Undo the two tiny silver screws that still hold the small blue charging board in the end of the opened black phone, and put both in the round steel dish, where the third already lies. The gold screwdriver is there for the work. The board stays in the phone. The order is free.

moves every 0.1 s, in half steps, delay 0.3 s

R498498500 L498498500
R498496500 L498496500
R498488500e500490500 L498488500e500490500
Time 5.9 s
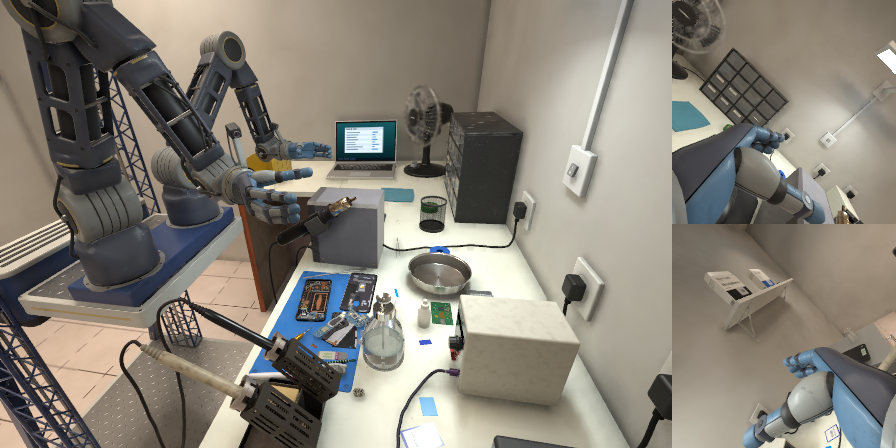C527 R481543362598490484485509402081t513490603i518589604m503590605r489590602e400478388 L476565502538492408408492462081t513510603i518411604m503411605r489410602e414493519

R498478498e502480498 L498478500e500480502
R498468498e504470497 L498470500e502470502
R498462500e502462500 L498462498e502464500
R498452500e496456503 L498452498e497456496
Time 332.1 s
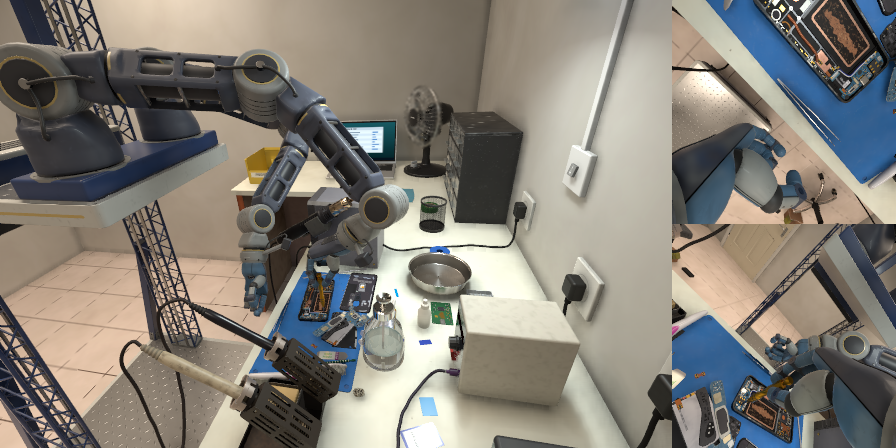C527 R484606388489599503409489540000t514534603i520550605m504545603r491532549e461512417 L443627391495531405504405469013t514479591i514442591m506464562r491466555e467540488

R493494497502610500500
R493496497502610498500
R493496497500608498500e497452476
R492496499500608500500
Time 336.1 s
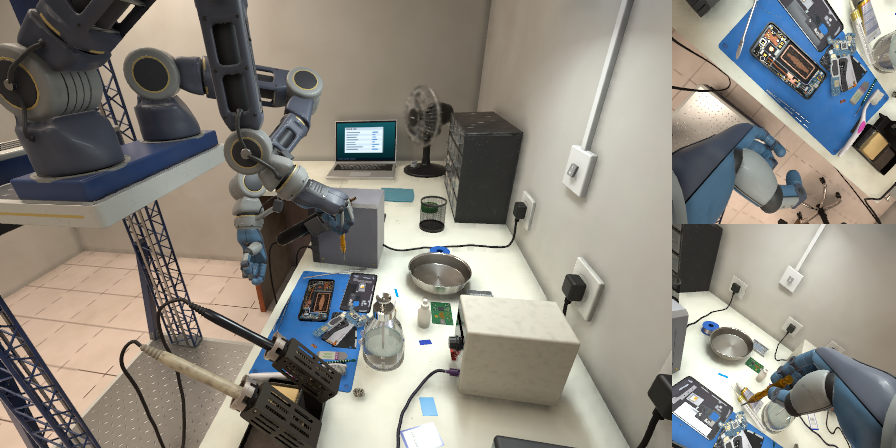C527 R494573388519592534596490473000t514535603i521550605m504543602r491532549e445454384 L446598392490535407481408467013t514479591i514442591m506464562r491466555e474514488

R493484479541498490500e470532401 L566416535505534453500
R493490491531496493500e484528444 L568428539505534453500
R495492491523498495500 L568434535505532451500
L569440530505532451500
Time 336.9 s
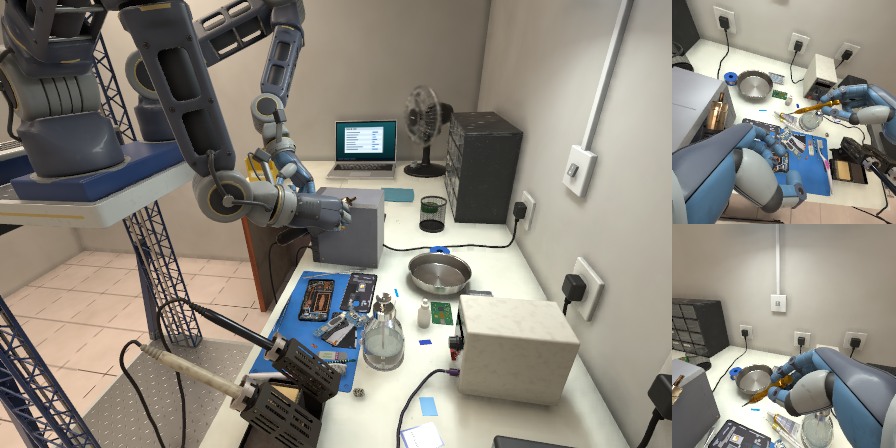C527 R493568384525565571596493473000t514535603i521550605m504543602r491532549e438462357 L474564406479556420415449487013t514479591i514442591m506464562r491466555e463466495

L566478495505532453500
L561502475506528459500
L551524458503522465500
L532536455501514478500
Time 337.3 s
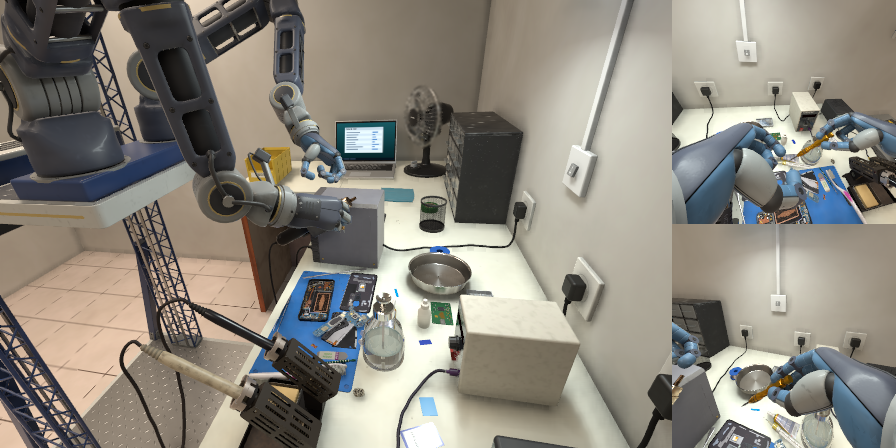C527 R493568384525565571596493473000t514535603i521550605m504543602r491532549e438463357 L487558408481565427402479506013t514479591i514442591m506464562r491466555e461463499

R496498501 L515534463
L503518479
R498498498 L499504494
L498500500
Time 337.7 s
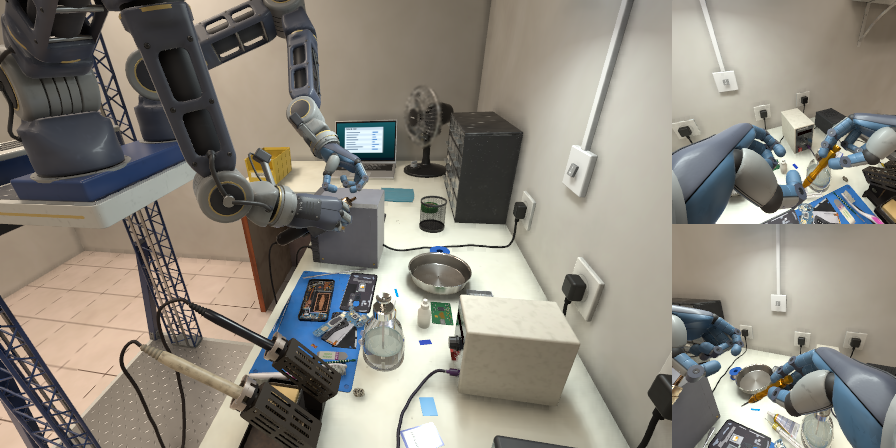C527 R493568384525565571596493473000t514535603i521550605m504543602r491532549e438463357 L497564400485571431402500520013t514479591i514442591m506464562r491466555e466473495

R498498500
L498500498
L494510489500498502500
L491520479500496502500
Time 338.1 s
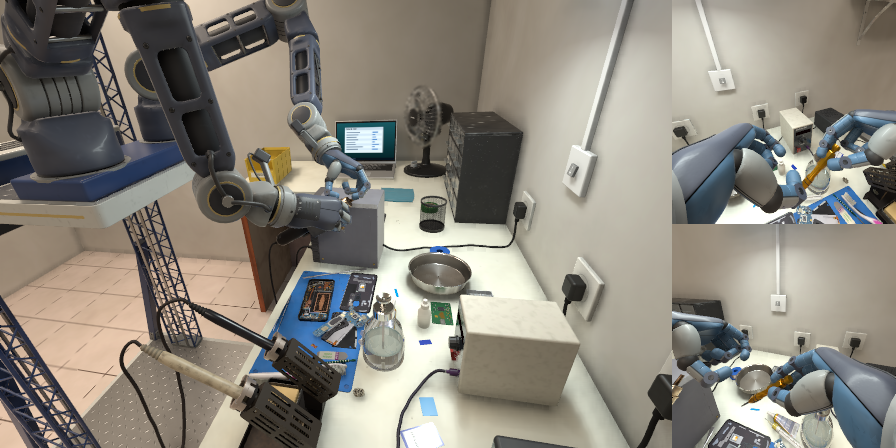C527 R493568384525565571596493473000t514535603i521550605m504543602r491532549e438463357 L498565398486571431402500520013t514479591i514442591m506464562r491466555e468475492

L488528471
R498498500 L489528469
L492524473
L495520479
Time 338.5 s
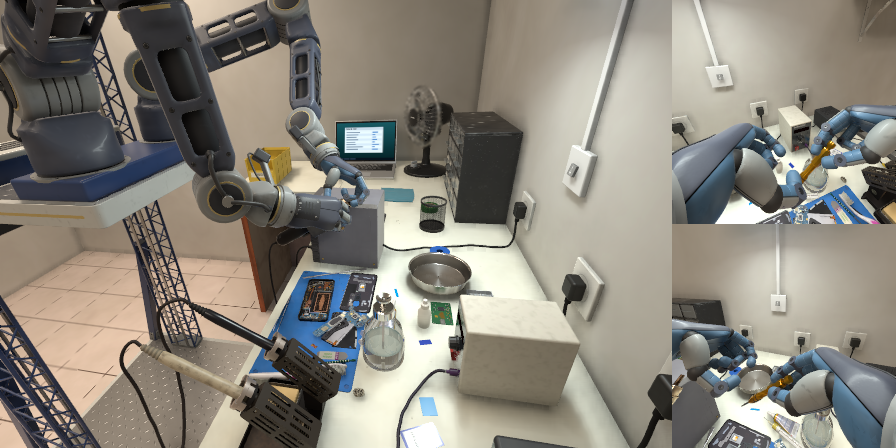C527 R493568384525565571596493473000t514535603i521550605m504543602r491532549e438463357 L497569395486570430402499518013t514479591i514442591m506464562r491466555e470477489

L496514486
L497510490
L497504494
hold
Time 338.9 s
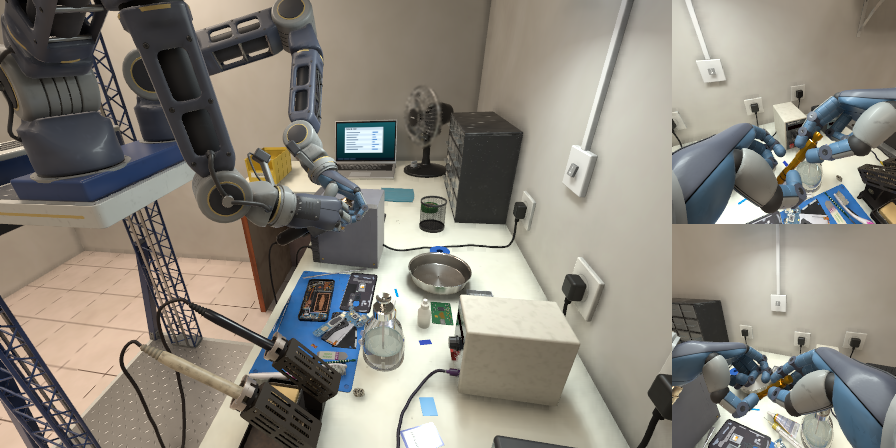C527 R493568384525565571596493473000t514535603i521550605m504543602r491532549e438462357 L495574389486570430402499518013t514479591i514442591m506464562r491466555e473483482

L496500499
hold
L498498500
hold
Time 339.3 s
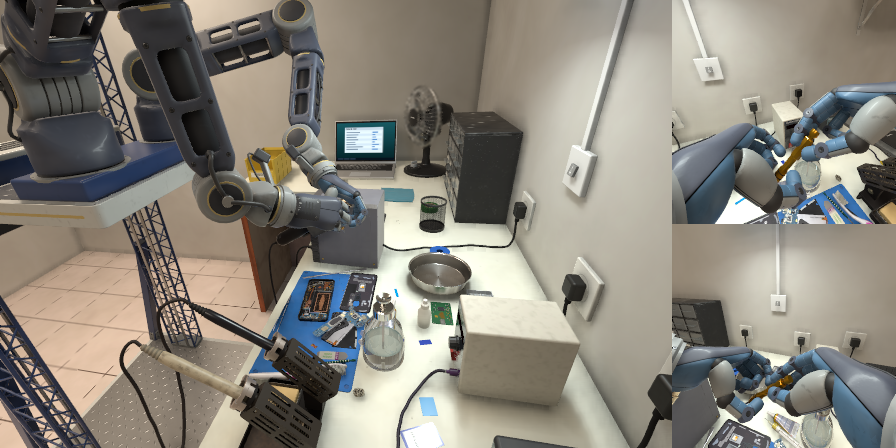C527 R493568384525565571596493473000t514535603i521550605m504543602r491532549e438463357 L495575388486571430402499518013t514479591i514442591m506464562r491466555e473484481

hold
hold
Lt500495500i500505500
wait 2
Li500505500
Lt500499500
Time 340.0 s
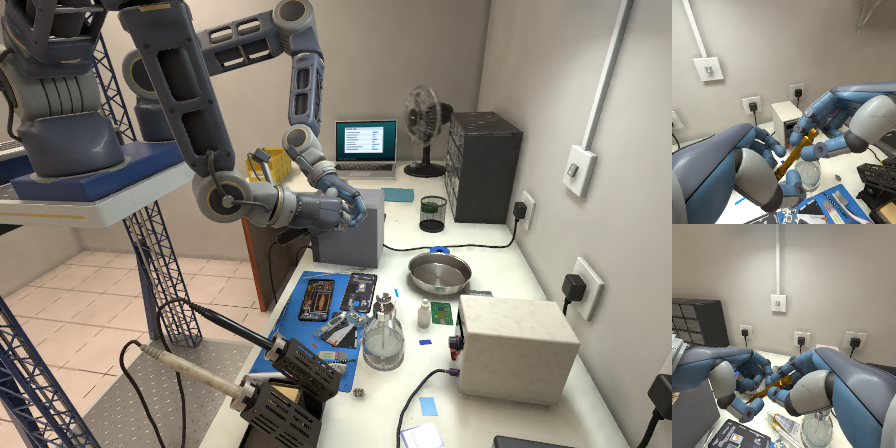C527 R493568384525565571596493473000t514535603i521550605m504543602r491532549e438463357 L495575388486571430402499518010t514477591i514444591m506464562r491466555e473484481

Lt500503500i501505500
Li501505500
Li501505500
Lt500502500i500505500
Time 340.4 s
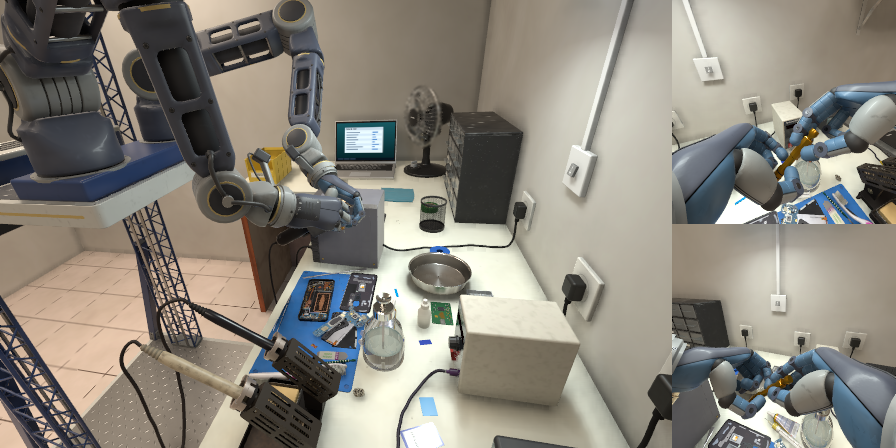C527 R493568384525565571596493473000t514535603i521550605m504543602r491532549e438463357 L495575388486571430402499518005t514474591i515450592m506464562r491466555e473484481

Lt500500499i500503500
Lt500497499i500501499
Lt501494498i501503497m500500498r500500498
Lt501491497i502506495m500500497
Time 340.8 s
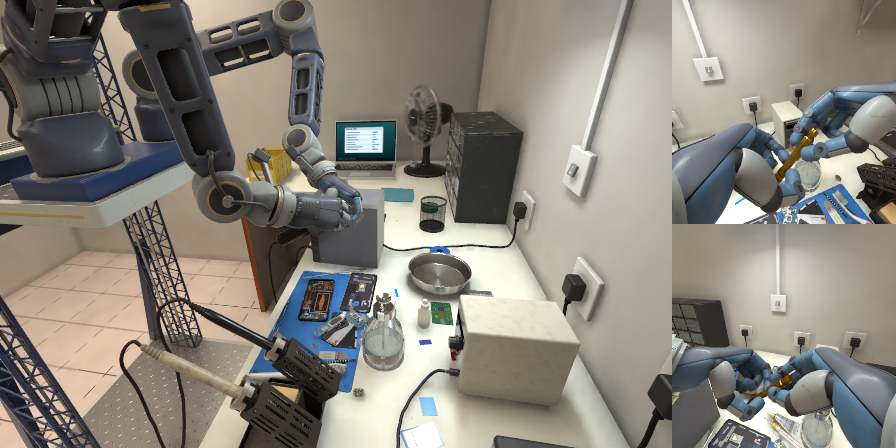C527 R493568384525565571596493473000t514535603i521551605m504543602r491532549e438463357 L495575388486571430402499518005t514477590i516455592m506464562r491466555e473484481

Li501506496r500500498
Lt501493498i501507497m500500497r500500498
Lt500493498i500508497m500500497r500500498
Li501508496r500500498
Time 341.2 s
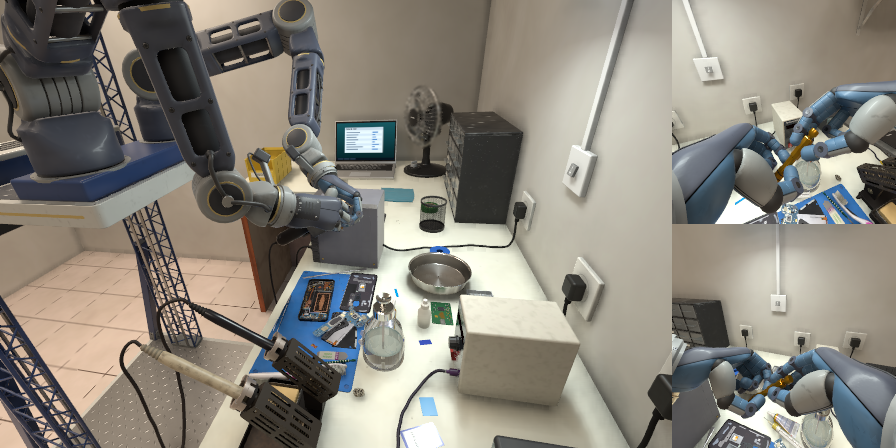C527 R493568384525565571596493473000t514535603i521551605m504543602r491532549e438462357 L495575388486571430402499518001t515473589i517455591m506464560r491466553e473484481

Lm500500497r500500498
hold
Rt500504499i499497499 Lt501493497m500500497r500500498
Rt500499500i500499500
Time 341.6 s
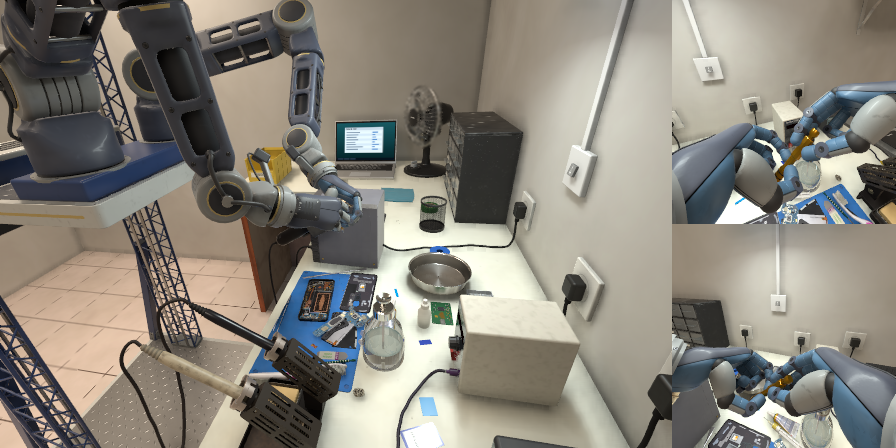C527 R493568384525565571596493473000t514535603i521551605m504543602r491532549e438462357 L495575388486570430402499518001t515473590i517456592m506464557r491466551e473484481

Rt500498500i500502500m500502500
Rt500496500i500504500m500505500 Lm500499499r500499498
hold
Rt500497500i500503500
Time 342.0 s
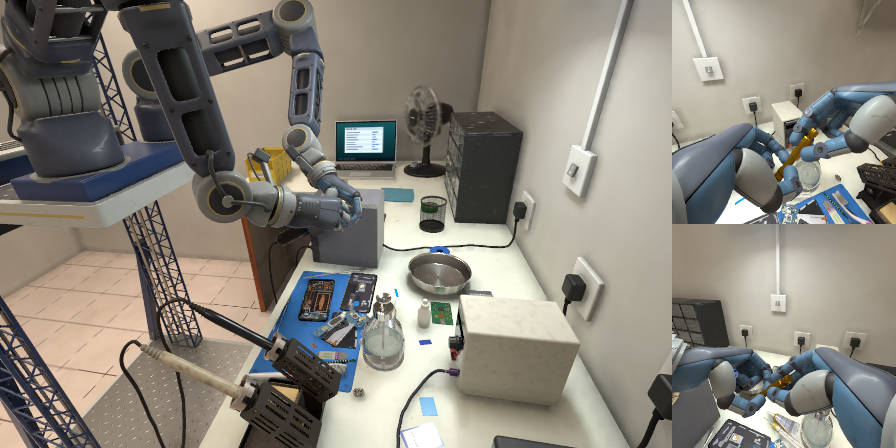C527 R493568384525565571596493473001t514533603i521552605m504542602r491532549e438462357 L495575388486570430402499518001t515473590i516456592m506464554r491466549e473484481

Ri500500499m500502501
Ri500499500
hold
hold
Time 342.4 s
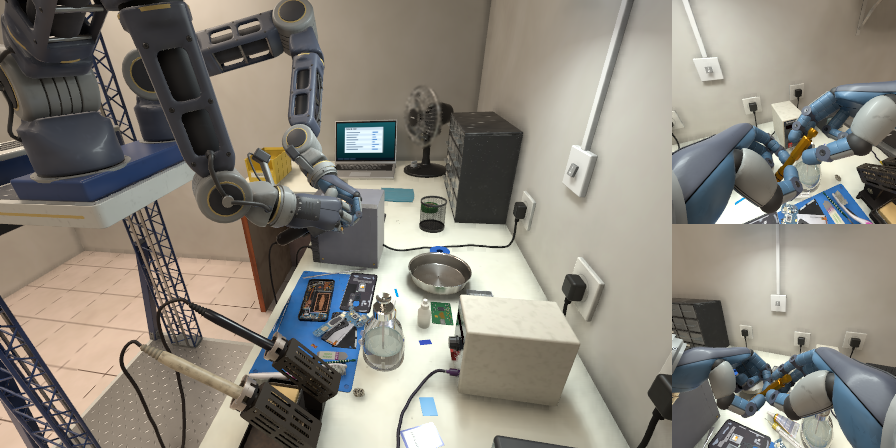C527 R493568384525565571596493473009t514530603i521555605m504547602r491532549e438463357 L495575388486570430402499518001t515473590i516456592m506463553r491465547e473484481

Rt499493501i500504500m500508501r500501503
Rt499492501m500509502r500501504
Rt499492501i499504500m501509502
Rr500501503
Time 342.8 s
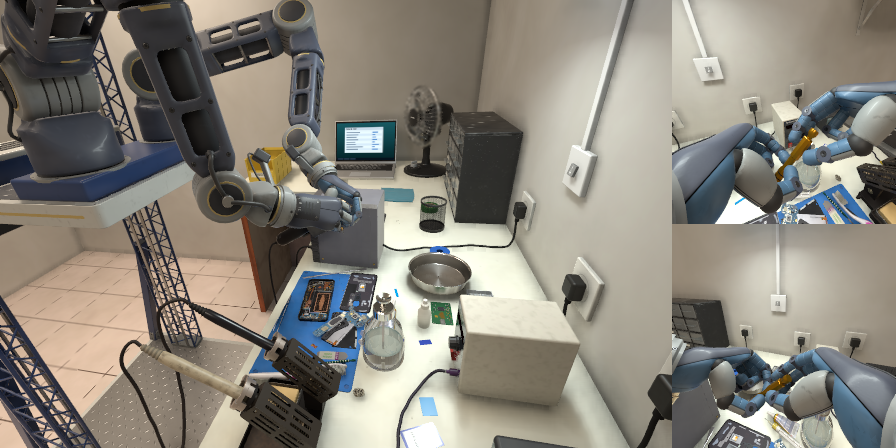C527 R493568384525565571596493473010t514529603i521555605m504549603r491532550e438463357 L495575388486570430402499518001t515473590i516456592m506463553r491465547e473484481

Rr500501502
Rt500498500m500501500r500501502
Rm500501500
hold
hold
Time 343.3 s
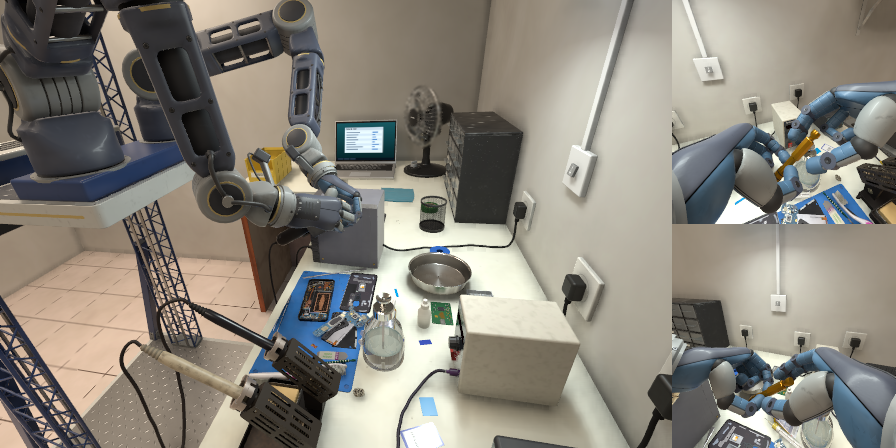C527 R493568384525565571596493473025t513521604i520559605m505558605r491534555e438463357 L495575388486571430402499518001t515473590i516456592m506463553r491465547e473484481

hold
R500498502500498502500
R500496502501494506500
R500496500501492508500
R500496500501492506500
hold
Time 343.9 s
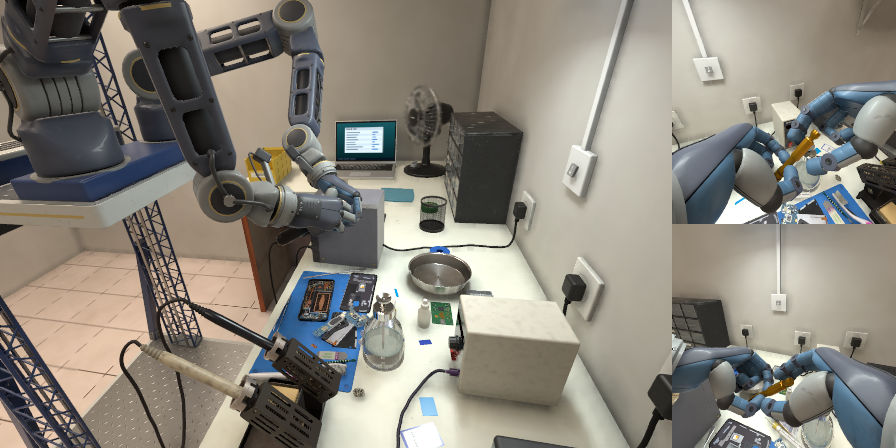C527 R493568384523566572596494474026t512520604i520559605m505559605r491534555e438462357 L495575388486571430402499518001t515473590i516456592m506463553r491465547e473484481

hold
R498498500
hold
Rt500504500i500496500m500495500
